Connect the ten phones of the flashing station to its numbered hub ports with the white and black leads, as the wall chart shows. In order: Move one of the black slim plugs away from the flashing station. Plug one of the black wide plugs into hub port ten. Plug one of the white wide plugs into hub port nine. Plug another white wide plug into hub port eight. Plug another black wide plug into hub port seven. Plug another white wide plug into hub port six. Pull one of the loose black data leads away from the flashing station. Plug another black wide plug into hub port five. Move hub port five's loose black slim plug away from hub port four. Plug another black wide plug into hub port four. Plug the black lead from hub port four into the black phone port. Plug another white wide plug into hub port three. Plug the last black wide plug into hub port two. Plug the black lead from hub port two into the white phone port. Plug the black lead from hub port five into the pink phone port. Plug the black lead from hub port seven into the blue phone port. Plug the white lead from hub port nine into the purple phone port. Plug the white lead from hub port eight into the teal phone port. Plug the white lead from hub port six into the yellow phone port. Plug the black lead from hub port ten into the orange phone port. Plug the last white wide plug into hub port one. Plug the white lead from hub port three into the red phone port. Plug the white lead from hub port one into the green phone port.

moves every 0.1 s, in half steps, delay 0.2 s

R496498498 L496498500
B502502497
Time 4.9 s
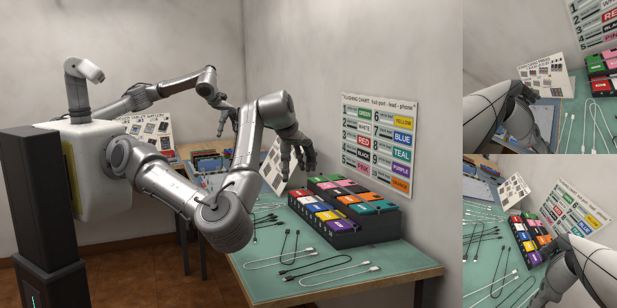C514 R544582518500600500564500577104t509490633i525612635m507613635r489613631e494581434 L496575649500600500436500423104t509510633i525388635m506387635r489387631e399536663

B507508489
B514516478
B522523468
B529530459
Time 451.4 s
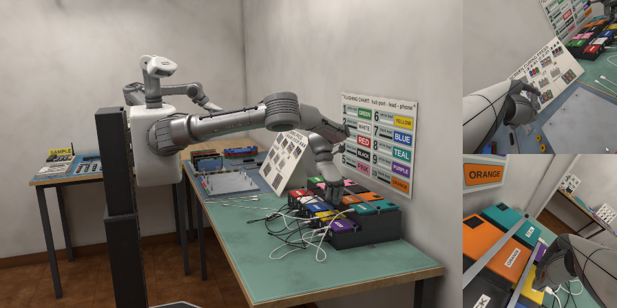C514 R586629572496599511520512403000t519546621i519558625m507548574r489545566e536539529 L479587737500600500400500498000t527414602i531381631m506457570r490459563e369538757

Ri501497498
hold
hold
hold
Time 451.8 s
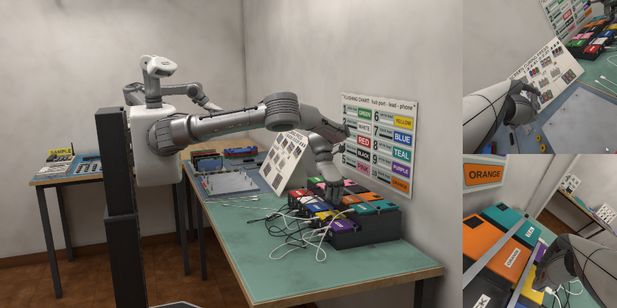C514 R586629572496599511520512403000t519546621i519558624m507548574r489545566e536539529 L479587737500600500400500498000t527414602i531381631m506457570r490459563e369538757

hold
hold
hold
hold
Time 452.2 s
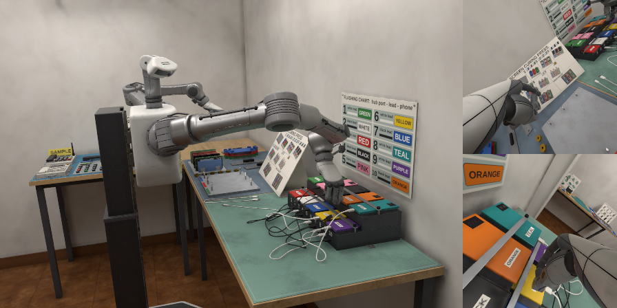C514 R586629572496599511520512403000t519546621i520558624m507548574r489545566e536539529 L479587737500600500400500498000t527414602i531381631m506457570r490459563e369538757

hold
hold
hold
hold
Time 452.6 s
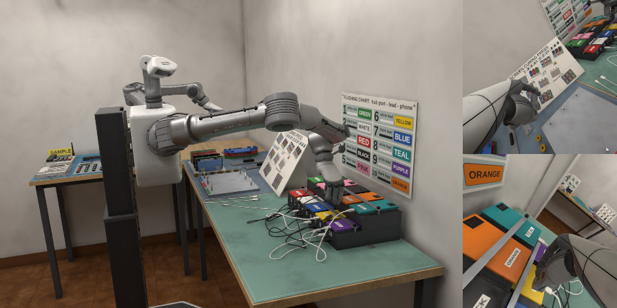C514 R586629572496599511520512403000t519546621i520558624m507548574r489545566e536539529 L479587737500600500400500498000t527414602i531381631m506457570r490459563e369538757

Rt500500501
hold
hold
hold
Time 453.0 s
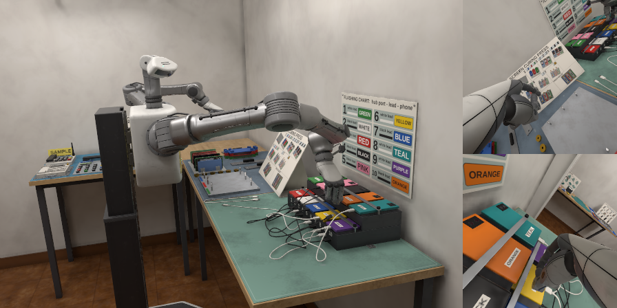C514 R586629572496599511520512403000t519546621i520558624m507548574r489545566e536539529 L479587737500600500400500498000t527414602i531381631m506457570r490459563e369538757

hold
Ri501498498
hold
hold
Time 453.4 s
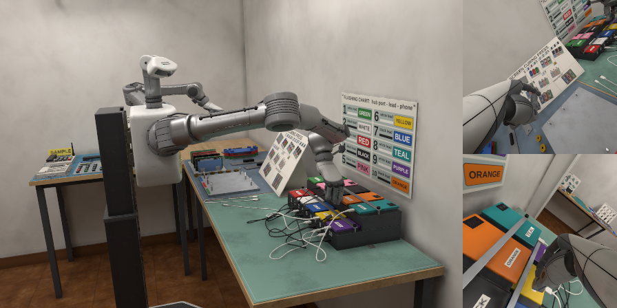C514 R586629572496599511520512403000t519545621i520558624m507548574r489545566e536539529 L479587737500600500400500498000t527414602i531381631m506457570r490459563e369538757

hold
Ri500497499
hold
Rt500501500
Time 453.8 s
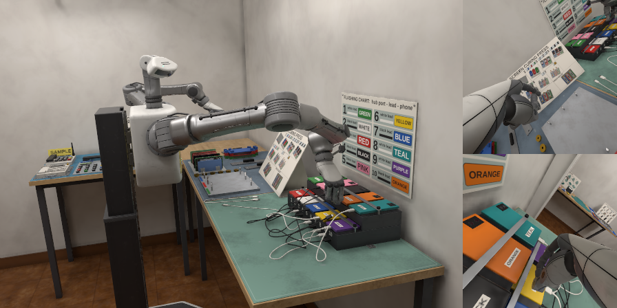C514 R586629572496599511520512403000t519545621i521559624m507548574r489545566e536539529 L479587737500600500400500498000t527414602i531381631m506457570r490459563e369538757

hold
hold
hold
R485498489499500496500e497492497
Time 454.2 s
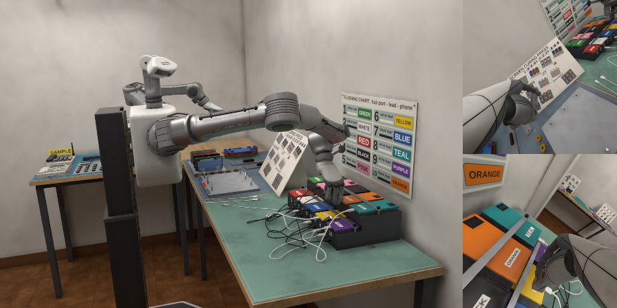C514 R586629572496599511520512403000t519545621i520558624m507547574r489545566e536539529 L479587737500600500400500498000t527414602i531381631m506457570r490459563e369538757

R471498480498500492500t500498500i500500499m500500501r500499501e490486484
R458496469498500490500t498491501i499507500m500500504r500499503
R451496464495502489500t498487501i499511500m500500506r500499505
R448496463495502487500i498510500
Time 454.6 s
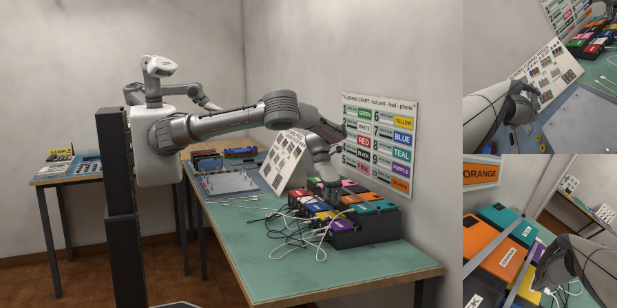C514 R583629570499599510520510403000t519545621i520558624m507547574r489545566e534537527 L479588738500600500400500498000t527414602i531381631m506457570r490459563e369538756

R448496463495502487500i499505500
R456496469495500489500t500499500i499501500r500500501
R466496477496500493500i500499500
R480498486
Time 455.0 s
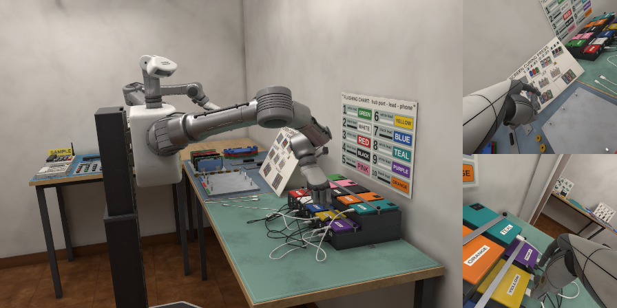C514 R574628563508599507520506402009t517533622i519569624m507547579r489544571e529534519 L479587737500600500400500498000t527414602i531381631m506457570r490459563e369538757

Rt500501500i500499500
R498500499500500500500
hold
hold
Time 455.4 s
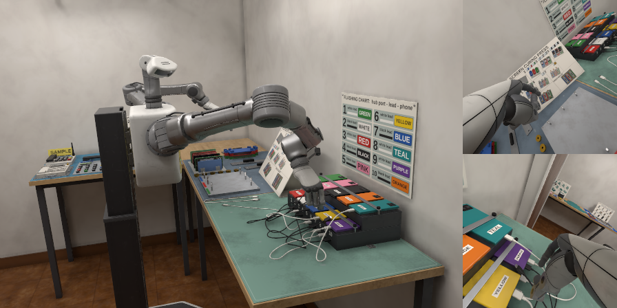C514 R569628559513599506520503402009t517533622i518568624m507547580r489544571e527533516 L479587737500600500400500498000t527414602i531381631m506457570r490459563e369538757

hold
R510502498500502500500t499497500i499503500
R524508498500506500500
R535512500500508500500
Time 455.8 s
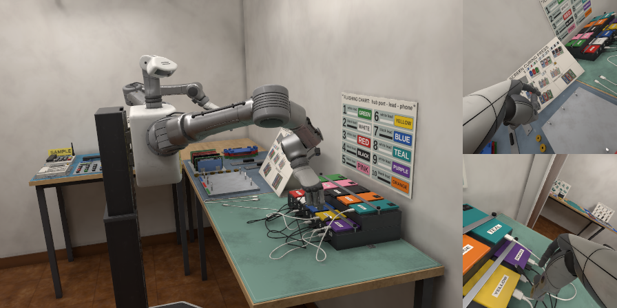C514 R569628559513599506520503402008t517533622i518568624m507547580r489544571e527533516 L479587737500600500400500498000t527414602i531381631m506457570r490459563e369538757

R539514501500508500500
R531520501
R518528500500502498500
R506528499
